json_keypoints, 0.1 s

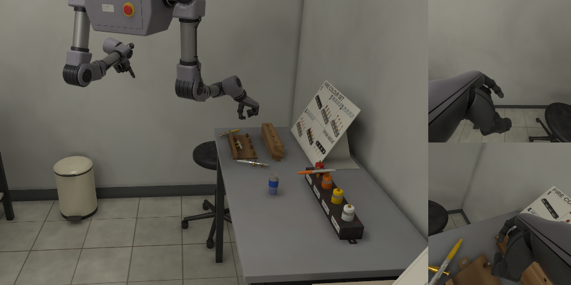R 442 -314 96, 4 1 -100, 84 -54 3, 10, tips 15 29 108, 22 63 109, 5 43 73, -11 40 65, -27 38 59. L 388 300 253, 36 -30 -88, -64 -77 0, 28, tips 15 -17 125, 23 -76 126, 5 -43 74, -11 -40 66, -27 -38 59. Base. Camera -1326 -939 826, 83 37 -42, 42 -91 1
{"right": {"points": [436.7, -315.8, 216.1, 429.6, -306.3, 95.7, 454.4, -322.4, 96.6], "thumb": [15.5, 28.5, 108.2], "index": [22.3, 62.7, 109.0], "middle": [5.0, 43.5, 73.3], "ring": [-11.3, 40.0, 65.2], "little": [-27.1, 37.6, 58.8]}, "left": {"points": [344.9, 336.6, 358.7, 372.8, 282.0, 252.8, 403.6, 318.8, 252.8], "thumb": [15.3, -16.7, 124.6], "index": [23.1, -75.9, 126.0], "middle": [5.0, -43.4, 74.0], "ring": [-11.3, -40.2, 65.9], "little": [-27.1, -37.8, 59.1]}, "base": [0.0, 0.0, 0.000]}

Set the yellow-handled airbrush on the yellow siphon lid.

{"right": {"points": [438.6, -306.4, 209.1, 429.7, -298.0, 88.7, 457.5, -310.1, 89.7], "thumb": [15.7, 28.8, 108.7], "index": [22.3, 64.8, 110.1], "middle": [5.0, 43.5, 74.1], "little": [-27.0, 37.7, 58.7]}, "left": {"points": [344.9, 336.7, 358.7, 372.8, 282.2, 252.8, 403.5, 318.8, 252.8], "thumb": [15.2, -16.8, 124.6], "index": [23.3, -76.3, 126.0], "middle": [5.0, -43.2, 73.4], "ring": [-11.4, -40.6, 65.8], "little": [-27.1, -37.8, 59.2]}, "base": [0.0, -0.1, 0.000]}
